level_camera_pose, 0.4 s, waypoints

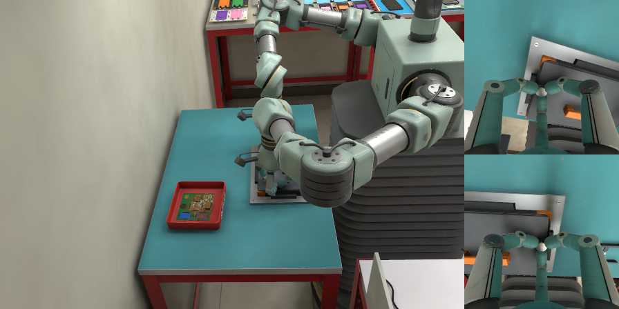R 59 793 1040, 1 100 0, 51 0 86, 13, tips 0 -15 131, 12 7 131, -13 7 131. L 48 792 848, 0 100 0, -67 0 74, 13, tips 0 14 131, 13 -8 131, -12 -7 132. Base. Camera 825, -5 62 78, 100 9 0
R515698510501600500551500586013t500500500i500500500m500500500 L512698462500600500433500574013t500500500i500500500m500500500 B500500500

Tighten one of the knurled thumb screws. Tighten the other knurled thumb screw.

R515698510500600500600500502001t500506496i492496495m508495494 L512698462500600500527500596000t500494496i492505494m509505494
